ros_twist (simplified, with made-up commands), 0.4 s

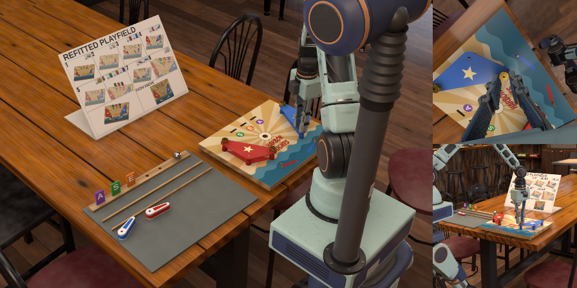R 388 -352 89, 0 0 -100, -92 40 0, 19. Base. Camera -446 907 1154, 55 -57 -61, -72 -69 0

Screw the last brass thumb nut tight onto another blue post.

twist: {linear: {x: 0.007, y: -0.010, z: 0.000}, angular: {x: 0.01, y: 0.02, z: -2.19}}
gripper: {position: 0.014}
cmd_vel: {linear: {x: 0.000, y: 0.000}, angular: {z: 0.000}}
